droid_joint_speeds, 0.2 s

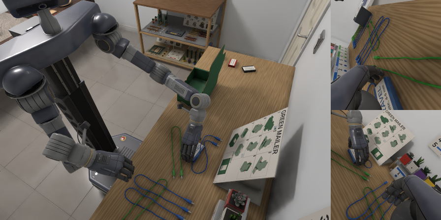R joints 30 32 -7 119 39 -111 -21, 451 -247 169, 12 6 -99, 90 42 14, 42, tips 15 18 124, 21 75 125, 4 75 125, -12 76 122, -27 77 110. L joints 11 58 -46 49 72 -73 -86, 619 27 17, 29 -4 -96, 16 99 0, 96, tips 15 18 120, 21 -112 121, 4 -112 122, -13 -112 119, -28 -110 98. Torso joints 632. Base. Camera 753 -403 848, -33 54 -77, 88 48 -5

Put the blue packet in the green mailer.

[0.00, 0.00, 0.00, 0.00, 0.00, 0.00, 0.00, 0.57, 0.000, 0.000, 0.000, 0.000, 0.000, 0.000, 0.000, 0.000, 0.000, 0.000, 0.000, 0.000, 0.000, 0.000, 0.000, 0.00, 0.00, 0.00, 0.00, 0.00, 0.00, 0.00, 0.03, 0.000, -0.051, 0.016, 0.000, 0.048, 0.020, 0.000, 0.050, 0.010, 0.000, 0.052, 0.011, 0.000, 0.042, 0.024, 0.000, 0.000, 0.000, 0.00]
